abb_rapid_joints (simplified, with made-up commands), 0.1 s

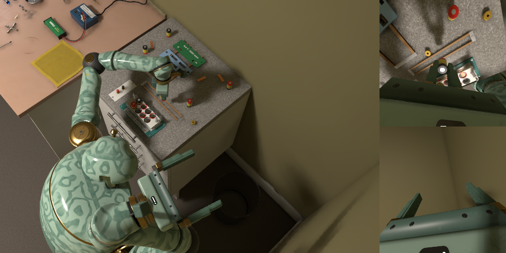R joints 170 10 -16 70 99 -165 -90, 349 -234 745, 99 3 10, 3 -100 -2, 110. L joints 120 70 -82 111 -129 130 -32, 508 358 88, 2 1 -100, -47 -89 -1, 22. Torso joints 123. Base. Camera 187 -447 1508, 22 39 -89, 90 -43 4
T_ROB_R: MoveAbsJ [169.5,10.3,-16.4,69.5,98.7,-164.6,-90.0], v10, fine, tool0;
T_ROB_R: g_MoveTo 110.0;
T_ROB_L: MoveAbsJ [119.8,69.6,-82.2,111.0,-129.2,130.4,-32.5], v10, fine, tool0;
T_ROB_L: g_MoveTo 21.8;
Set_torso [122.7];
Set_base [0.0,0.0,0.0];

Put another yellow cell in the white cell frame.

T_ROB_R: MoveAbsJ [169.6,10.3,-16.4,69.5,98.7,-164.6,-90.0], v10, fine, tool0;
T_ROB_L: MoveAbsJ [122.3,76.3,-80.2,121.4,-127.1,135.1,-30.9], v500, fine, tool0;
T_ROB_L: g_MoveTo 16.0;
